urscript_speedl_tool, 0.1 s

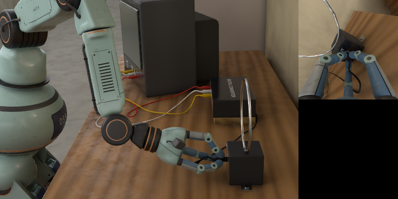R 133 514 936, 94 35 -3, -35 94 1, 11, tips 0 -11 146, 10 5 146, -15 9 148. Base. Camera 569, -2 35 94, 100 6 0

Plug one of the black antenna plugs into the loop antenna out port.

speedl(in_tool([0.000, 0.000, 0.000, 0.00, 0.00, 0.00]), a=5)
rq_move(206)
set_thumb([0.000, -0.035, 0.001])
set_index([0.029, 0.022, 0.001])
set_middle([-0.010, 0.006, -0.006])
set_base([0.000, 0.000, 0.00])
